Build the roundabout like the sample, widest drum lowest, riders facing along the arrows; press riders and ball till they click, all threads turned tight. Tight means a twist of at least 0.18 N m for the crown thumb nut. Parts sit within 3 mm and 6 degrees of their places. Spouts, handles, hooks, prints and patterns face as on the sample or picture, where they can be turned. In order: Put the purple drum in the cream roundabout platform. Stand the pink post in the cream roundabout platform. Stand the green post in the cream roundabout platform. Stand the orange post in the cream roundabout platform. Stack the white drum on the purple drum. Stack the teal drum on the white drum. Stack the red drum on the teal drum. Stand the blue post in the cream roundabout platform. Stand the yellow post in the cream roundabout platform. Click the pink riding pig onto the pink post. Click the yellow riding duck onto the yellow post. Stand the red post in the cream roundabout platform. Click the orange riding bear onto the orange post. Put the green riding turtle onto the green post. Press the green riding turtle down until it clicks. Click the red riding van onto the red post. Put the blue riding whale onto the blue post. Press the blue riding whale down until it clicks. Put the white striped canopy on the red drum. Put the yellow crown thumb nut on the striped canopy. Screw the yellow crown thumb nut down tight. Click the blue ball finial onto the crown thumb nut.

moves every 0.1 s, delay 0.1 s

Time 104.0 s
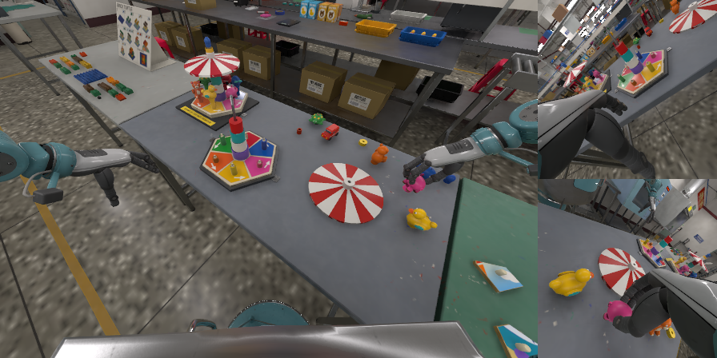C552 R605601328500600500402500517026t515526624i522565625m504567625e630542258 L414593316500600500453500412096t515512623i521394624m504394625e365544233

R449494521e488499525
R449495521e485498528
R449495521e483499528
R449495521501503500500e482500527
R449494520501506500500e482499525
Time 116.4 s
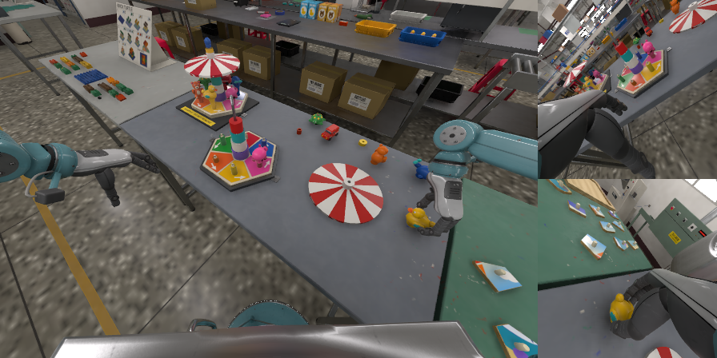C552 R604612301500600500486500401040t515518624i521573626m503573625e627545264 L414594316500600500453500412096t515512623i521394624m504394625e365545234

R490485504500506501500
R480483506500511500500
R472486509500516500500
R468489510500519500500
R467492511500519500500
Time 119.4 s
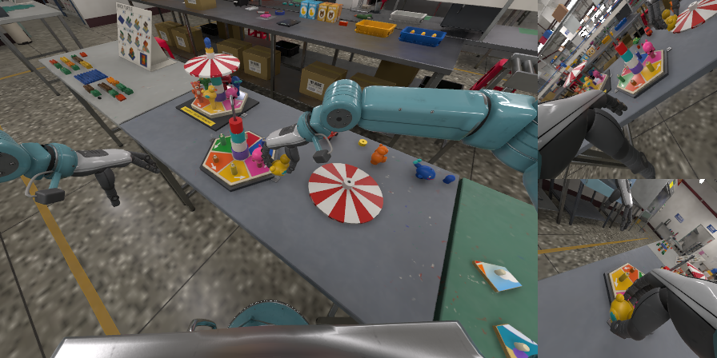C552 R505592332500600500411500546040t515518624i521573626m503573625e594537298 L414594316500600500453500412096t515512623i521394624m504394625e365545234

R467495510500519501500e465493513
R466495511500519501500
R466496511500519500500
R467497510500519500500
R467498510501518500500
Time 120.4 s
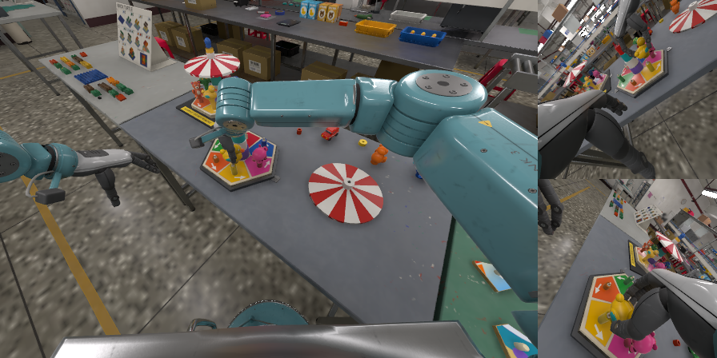C552 R471591343500600500460500592040t515518624i521573626m503573625e553536305 L414594316500600500453500412096t515512623i521394624m504394625e365545234

hold
hold
R500500500500500500500
Rt502533491i500478494m501487497
R500501501500500499500t502536489i499477493m501487496
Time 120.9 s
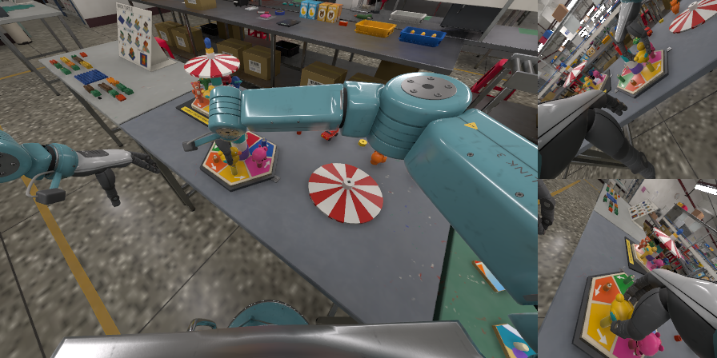C552 R469593344500600501465500594040t515518624i521573626m504573625e550537305 L414594316500600500453500412096t515512623i521394624m504394625e365545234

R499502502500499499500i499476493m501486496
R499504501500499499500t503537488
R500505500
R501506500
R500506500
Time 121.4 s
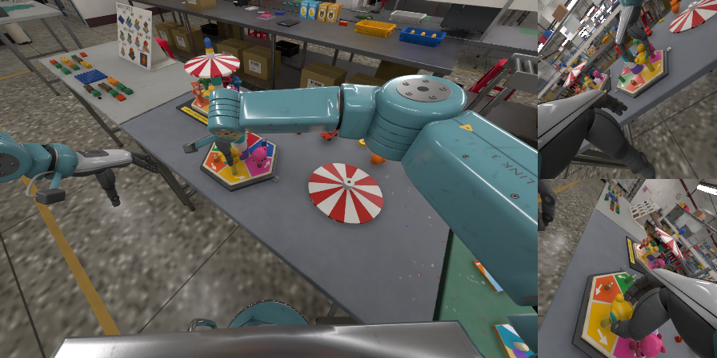C552 R469595344501600501464500593040t515518624i521573625m504573626e549537305 L414594316500600500453500412096t515512623i521394624m504394625e365545234

R500506500
R500505500
R500506500
R500508500
R501510500
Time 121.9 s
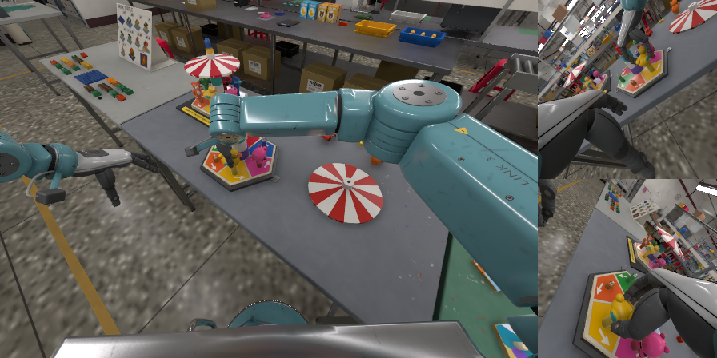C552 R469597345501600501464499593040t515518624i521573625m504573625e548539305 L414594317500600500453500412096t515512623i521394624m504394625e365545234

R501513500
R501515500
R501516500
R501517500
R501519500
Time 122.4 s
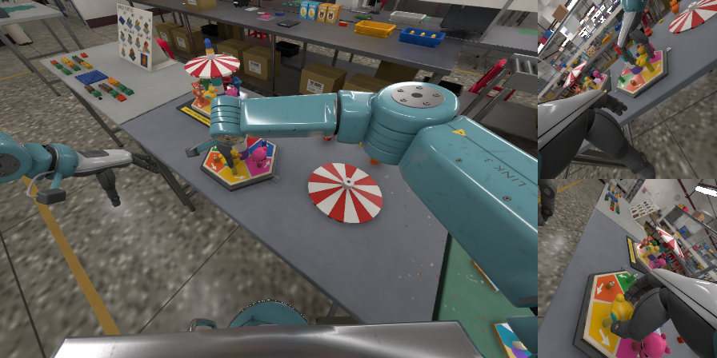C552 R468598345501600502464499593040t514517624i521572625m504572625e548540306 L414594317500600500453500412096t515512623i521394624m504394625e365545234

R501520499
R499502502500500500500
hold
R499503502
hold
hold
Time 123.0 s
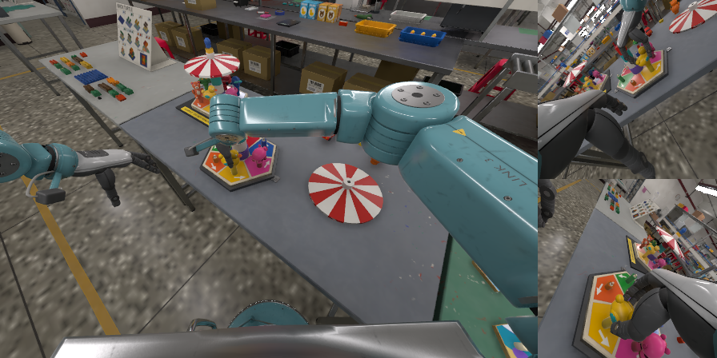C552 R468597345501600501464499593040t514516624i521571625m504572625e548539305 L414594317500600500453500412096t515512623i521394624m504394625e365545234

hold
hold
R500501501
R500499501
hold
R499499501 L500501500
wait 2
R499498501
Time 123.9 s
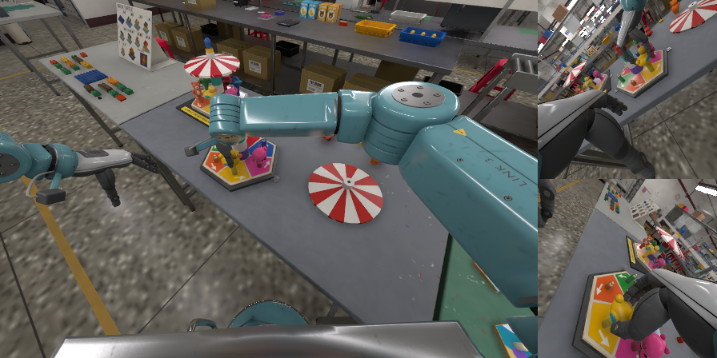C552 R469597345501600501464499593040t514516624i521571625m504572625e548539305 L414594316500600500453500412096t515512623i521394624m504394625e365545234

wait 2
Rt502520496i500488497m500494498
Rt500501500i500500501m500499500
Rt500499500i500501500m500501500
R500498501t500499500i500502500m500502500
R500497501t500499500i500502500m500503500
R500495500t500499500i500503500m500503500
R500490500t500495500i500508500m500508500
R500483500t501493500i500511500m500511500
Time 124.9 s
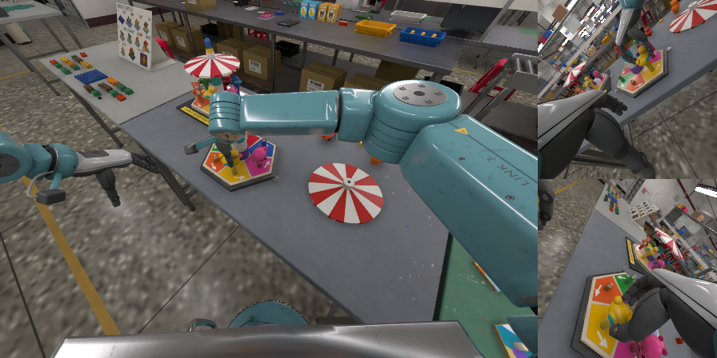C552 R468595345501600502464499593047t514513624i521574626m504575626e549539305 L414594316500600500453500412096t515512623i521394624m504394625e365545234

R500474500t501495500
R500469500t501498500e502480499
R500467500
R500469500t500501500
R500476500
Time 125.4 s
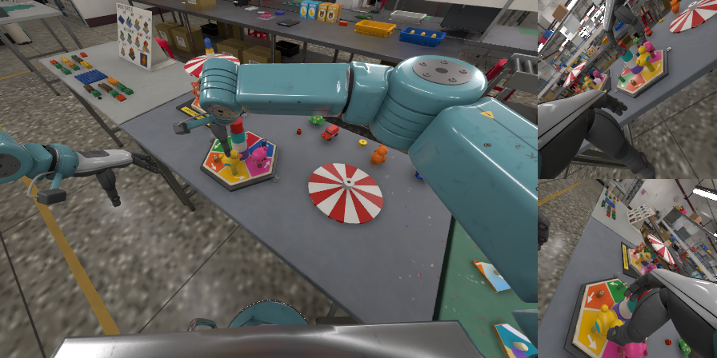C552 R468582345501600502464498593063t515507624i521585626m504585626e549531305 L414594317500600500453500412096t515512623i521394624m504394625e365545234

R500484500
R500492500
R500497500
hold
hold
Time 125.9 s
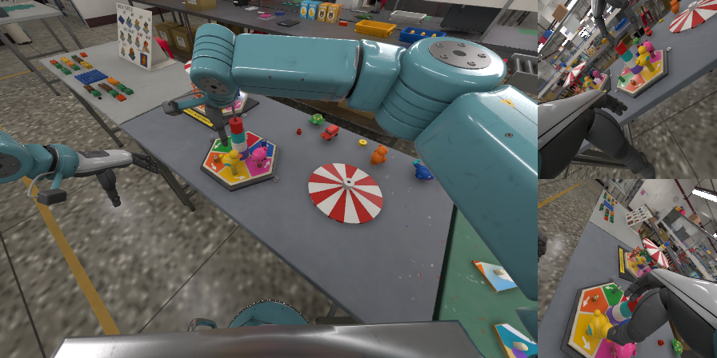C552 R469574345501600502464499593062t515508624i521585626m504586625e549527304 L414594317500600500453500412096t515512623i521394624m504394625e365545234

B500500501
B504503510
B509508526
B515514542
B520518555
B522519561
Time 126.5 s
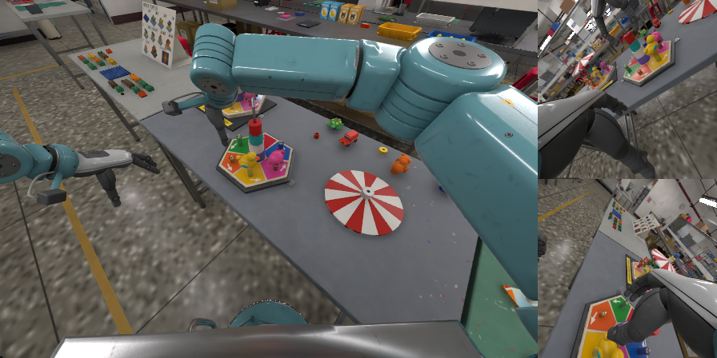C552 R468574345501600502464499593062t515508624i521585626m504586625e552527302 L414594317500600500453500412096t515512623i521394624m504394625e366545236

B521519561
B519518555
B515514544
B509508528
B503503510
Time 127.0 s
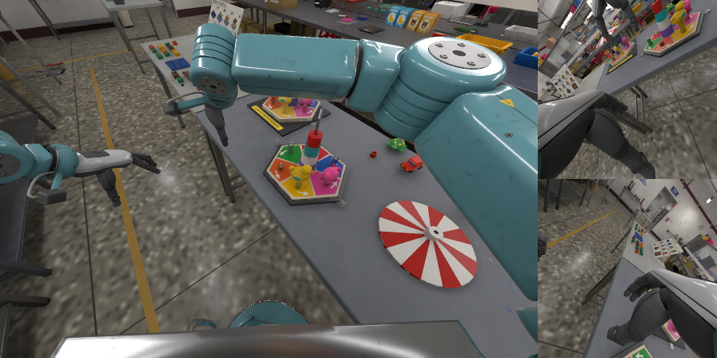C552 R469574345501600502464499593062t515508624i521585626m504586625e551527303 L414594317501600500453500412096t515512623i521394624m504394625e366545234

hold
hold
hold
hold
hold
R505493503t500504500i500499500m500496500
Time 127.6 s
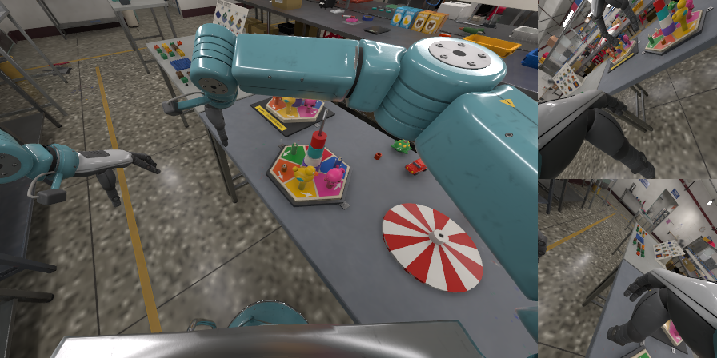C552 R469574345501600502464499593062t515508624i521585626m504586625e549527304 L414594317500600500453500412096t515512623i521394624m504394625e365545234

R512488507t500509500i500493500m500491500
R523490513500499500500t500511500i500490500m500489500
R532497519t500504500i500491500m500495500
R540504523t500503500m500496500
R544508525500499500500t500499500m500499500e536506500
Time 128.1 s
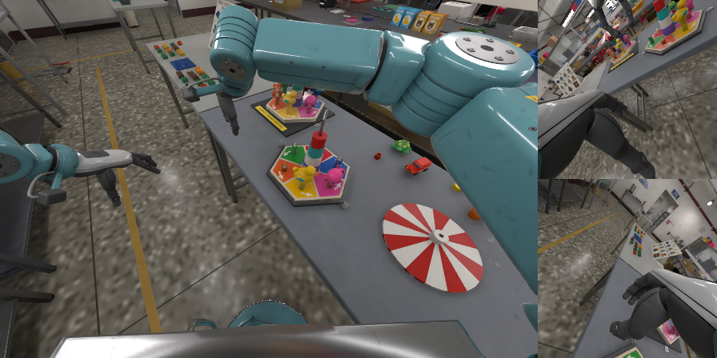C552 R478570351501600502463499593044t515517624i521576626m504576626e557527305 L414594317500600500453500412096t515512623i521394624m504394625e365545234

R546509527500498500500t500508499i500493499m500496499e536506498
R546510527t500501500i500499500m500499500e532508497
R546511527499499500500t500505499i500497499m500498499e529509496
R546510526t500499500i500503500m500501500
R547510526500499500500
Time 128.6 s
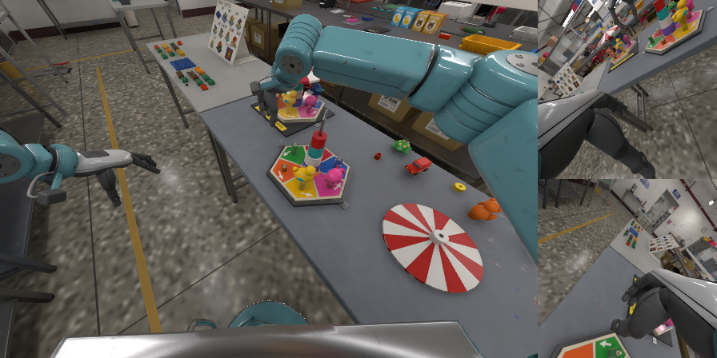C552 R502576365501600501461499592037t515520624i521572626m504573625e574531304 L414594317500600500453500412096t515512623i521394624m504394625e365545234

R547511524
R548511520500499500500
R550511515500499500500e525506491
R552511510500499500500e527505489
R552511505500499500500e528507488
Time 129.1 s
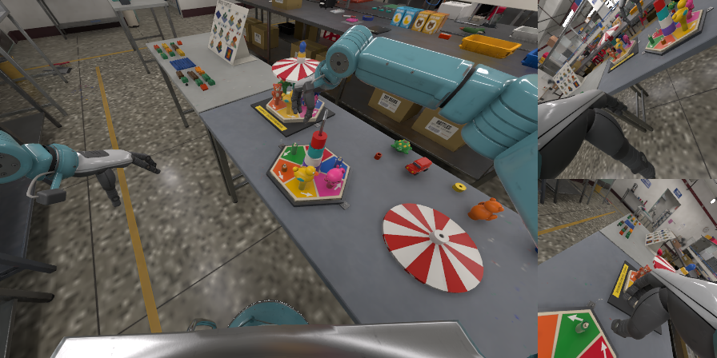C552 R528581376500600501459499591038t515520624i521574625m504574625e588536301 L414594317500600500453500412096t515512623i521394624m504394625e365545234

R552511500500499500500e530508485
R552510496500498500500e530507483
R552510493e530506480
R552511491e528506479
R552511490499499500500e526506479
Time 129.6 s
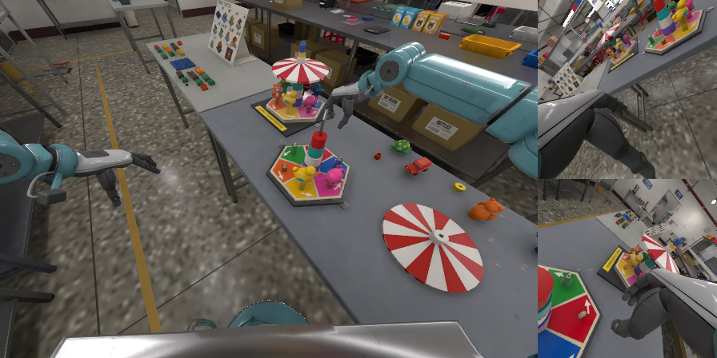C552 R557587376500600501457499590038t515520624i521574625m504574625e604539292 L414594317500600500453500412096t515512623i521394624m504394625e365545234

R552510490e523505479
R552512490500499500500e521506479
R551513491500499500500e517506482
R548519491499499500500e513507484
R544525492499498500500
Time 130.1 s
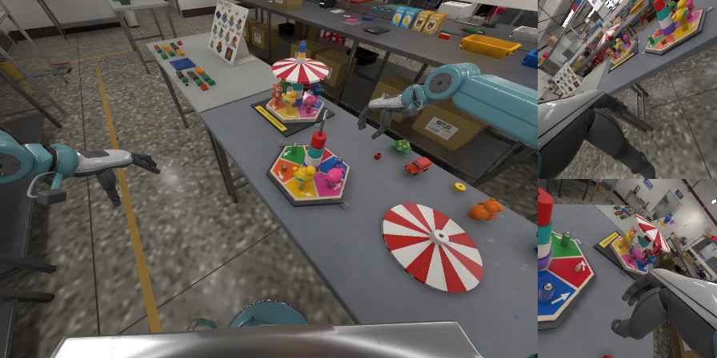C552 R585593371500600501455499589038t515520624i521574625m504574625e616543281 L414594317500600500453500412096t515512623i521394624m504394625e365545234

R534530494
R523532496
R512528498
R504520499
R500510500
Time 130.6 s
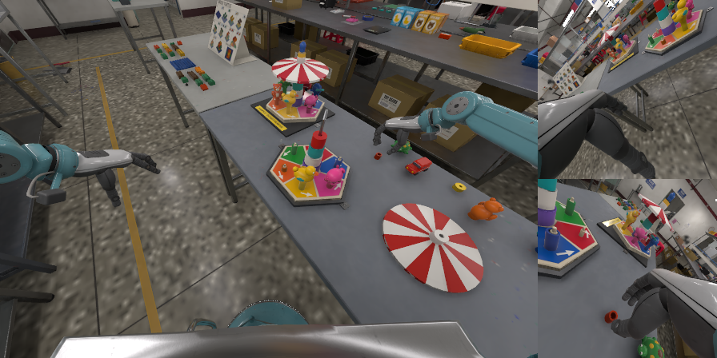C552 R601608368500600500453500589039t515520624i521574625m504574625e618549277 L414594316500600500453500412096t515512623i521394624m504394625e365545234

hold
hold
R500500500
R500501500500499500500t500502500i500497500m500498500
R500508499t500504500i500495500m500496500
R500515499i500495500m500496500
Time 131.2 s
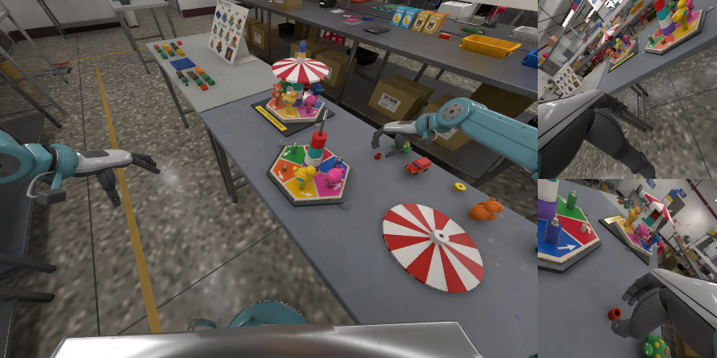C552 R601611368500600500453500588038t515520624i521573625m504574625e617550278 L414594317500600500453500412096t515512623i521394624m504394625e365545234

R500514499t500504500i500495500m500496500
R500510499t500503500i500495500m500496500
Rt500503500i500495500m500496500
Rt500503500i500495500m500496500
Rt500503500i500495500m500496500
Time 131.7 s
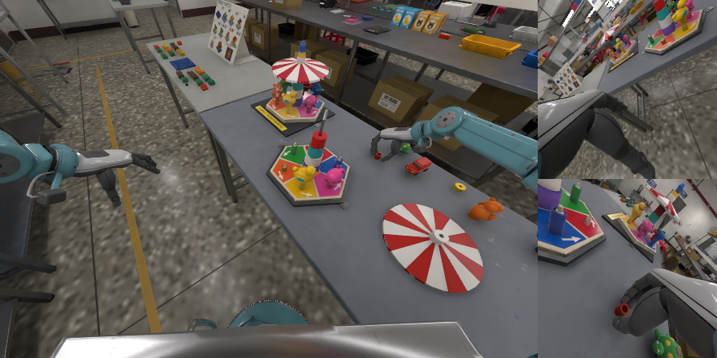C552 R601617367500600500453500588025t515526624i521565625m504567625e617553278 L414594317500600500453500412096t515512623i521394624m504394625e365545234

Rt500503500i500495500m500496500
Rt500503500i500494500m500495500
Rt500504500i500494500m500495500
Rt500499500i500499499m500495500
Ri500500499m500495500
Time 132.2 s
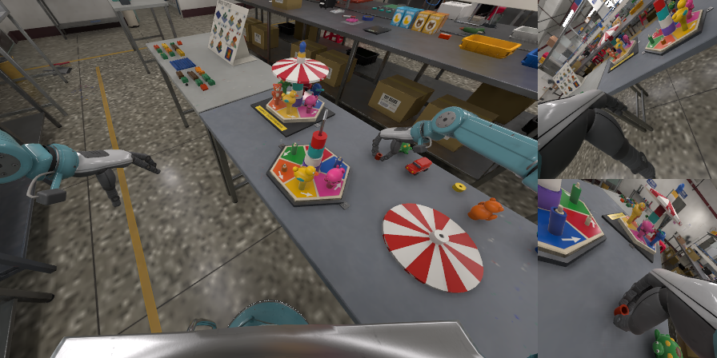C552 R601617367500600500453500588016t515529624i521559626m504560625e617553278 L414594317500600500453500412096t515512623i521394624m504394625e365545234

R499499500t500499500m500495500
R496492501500499500500m500495500
R490484501t500503500i500499500m500500499
R478481501500497500500t500508498i500497499m500500499
R466481501500495500500e498489505
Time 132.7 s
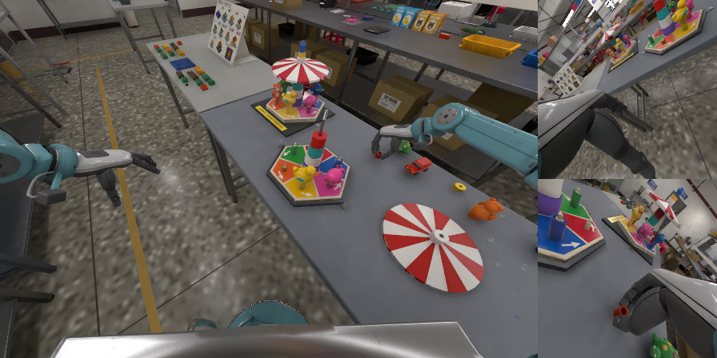C552 R599613368500600500452500588015t515527625i521559625m504555626e617551278 L414594316500600500453500412096t515512623i521394624m504394625e365545234

R456482503500494500500i500497499
R450484503500493500500t500506499i500496499m500497499
R447486503500493500500t500507498i500495498
R447486503500493500500
R447487503500493500500t500508498i499494498m501496498e483494517
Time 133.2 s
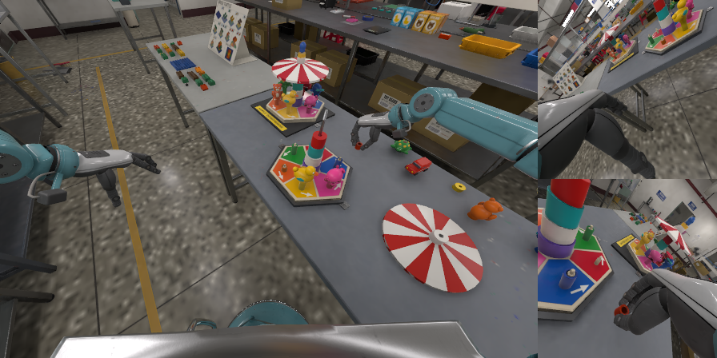C552 R576604369500600500442500582013t515529624i521558625m504556625e613548283 L414594317500600500453500412096t515512623i521394624m504394625e365545234

R448490503500494501500i499495499e481494518
R452494502500494501500
R460499502500495500500
R473505501500496500500
R485510501500497500500
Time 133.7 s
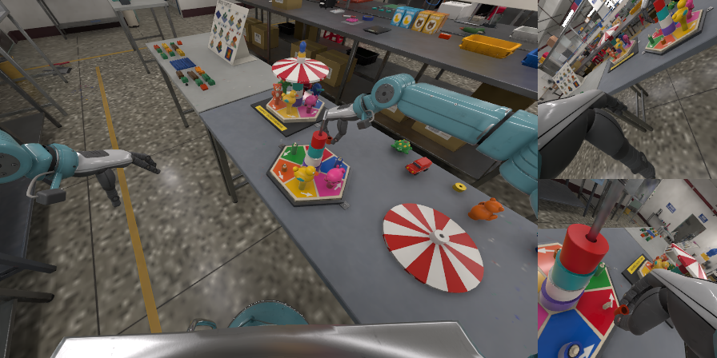C552 R549600370500600500433500575013t515529624i521558625m504556625e603546292 L414594316500600500453500412096t515512623i521394624m504394625e365545234

R494508500
hold
R500500500
hold
hold
R499501500
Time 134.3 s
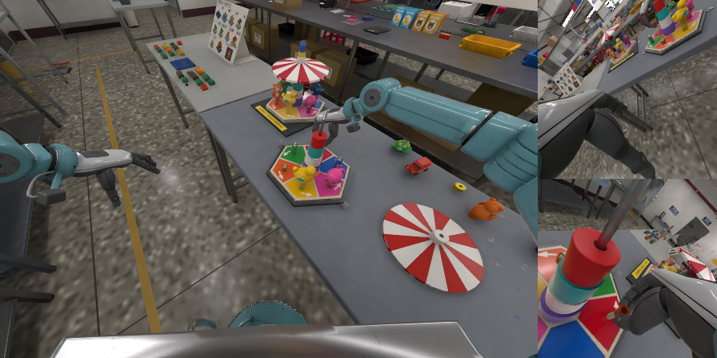C552 R545602370500600500431500573013t515529624i521558625m504556625e600547293 L414594316500600500453500412096t515512623i521394624m504394625e365545234

R499503500500500501500
R499505500
R500506500
R500509500
R500513500
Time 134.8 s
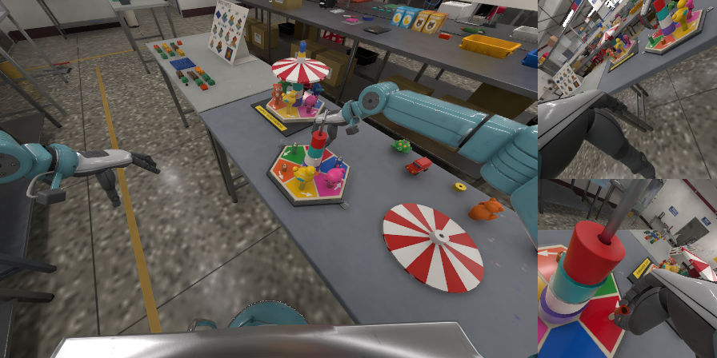C552 R545605370499600500432499573013t515529624i521558625m504556625e600549293 L414594316500600500453500412096t515512623i521394624m504394625e365545234

R500513500
R500512499
R501509500
R501507500
hold
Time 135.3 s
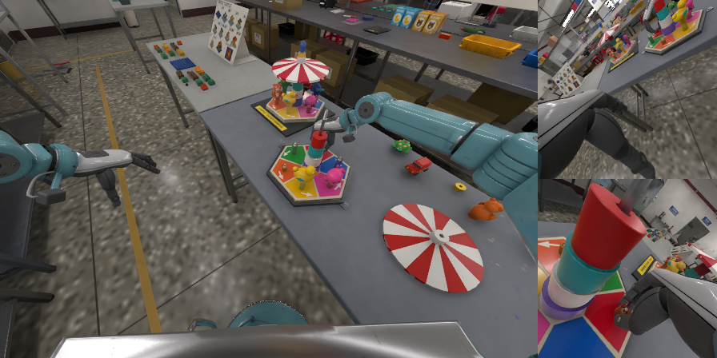C552 R545611370499600500431499573013t515529624i521558625m504556625e599552293 L414594316500600500453500412096t515512623i521394624m504394625e365545234

hold
Rt501508499i500494498m500497499
hold
hold
hold
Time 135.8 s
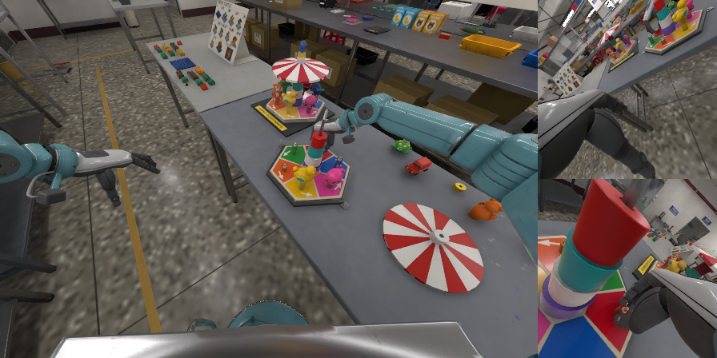C552 R545611370499600500431499573013t515529624i521558625m504556625e599552293 L414594316500600500453500412096t515512623i521394624m504394625e365545234

hold
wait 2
Rt501504499i500497499m500498499
R501501499t500500499i500499500m500499500
Rt500499500i500501500m500501500
R500499500t500498500i500502500m500502500
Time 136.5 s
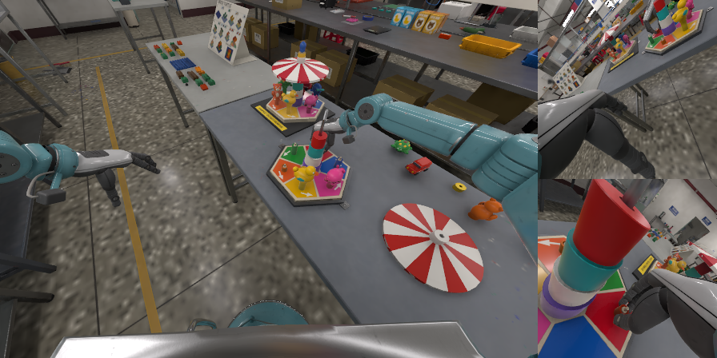C552 R545611370499600500431499573014t515529624i521559626m504557626e599552293 L414594316500600500453500412096t515512623i521394624m504394625e365545234

R500498500t500498501i500502500m500503500
R500495500t500497500i500503500m500503500
R501488500t500493500i500510500m500511500
R503480500t500489500i500515500m500516500
R514476497500497500500t500485500i500518500m500519500e511486495
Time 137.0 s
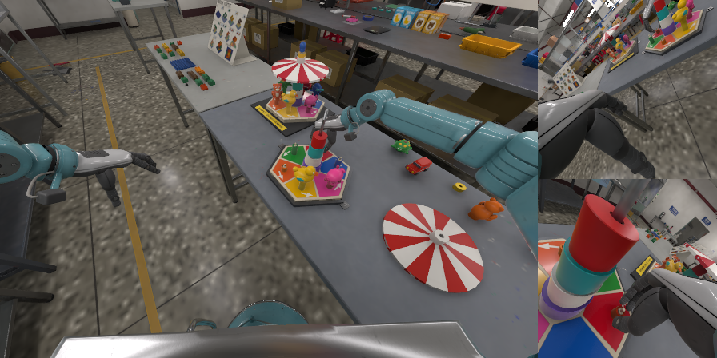C552 R546608370499600500432499573027t515523625i521566626m504565626e600551293 L414594316500600500453500412096t515512623i521394624m504394625e365545234

R527475494500494500500t500483500i500518500m500519500
R541482491500493500500t500482500i500517500m500518500
R549489489500492500500t500489500
R553494487500491500500t500496499
R553495485500491500500
